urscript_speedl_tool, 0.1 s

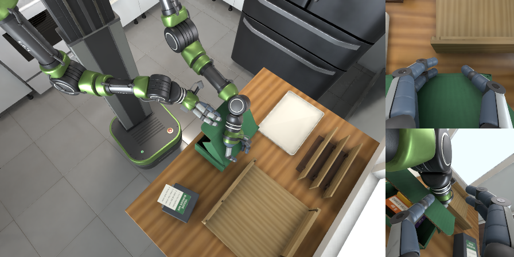R 90 729 365, 85 26 -47, -16 -71 -68, 60, tips 0 -39 145, 12 38 147, -12 38 147. L 203 903 275, 35 85 -39, -74 0 -68, 45, tips 0 31 145, 12 -31 146, -12 -31 146. Base. Camera 993, 0 92 40, 100 0 0

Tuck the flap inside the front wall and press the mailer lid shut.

speedl(in_tool([-0.051, -0.091, -0.007, 0.00, 0.00, 0.00]), a=5) # right
rq_move(134) # right
set_thumb([0.000, 0.000, 0.000]) # right
set_index([0.000, 0.000, 0.000]) # right
set_middle([0.000, 0.000, 0.000]) # right
speedl(in_tool([0.000, 0.000, 0.000, 0.00, 0.00, 0.00]), a=5) # left
rq_move(165) # left
set_thumb([0.000, 0.000, 0.000]) # left
set_index([0.000, 0.000, 0.000]) # left
set_middle([0.000, 0.000, 0.000]) # left
set_base([0.000, 0.000, 0.00])
